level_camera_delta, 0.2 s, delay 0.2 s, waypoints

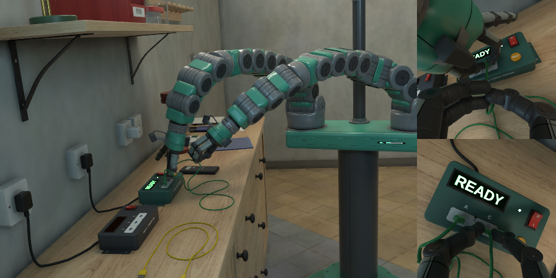R -163 413 1365, -30 95 6, -30 -15 94, 51, tips 0 -11 145, 12 104 127, -12 10 146. L -78 371 1364, -78 62 -7, 30 47 83, 0, tips 0 7 130, 12 -3 130, -12 -2 132. Camera 1279, -2 22 98, 100 8 0

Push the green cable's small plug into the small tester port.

R500500500505500499484t500504498i500500500m500495498 L500500500500499500500t500497498i500501500m500504498
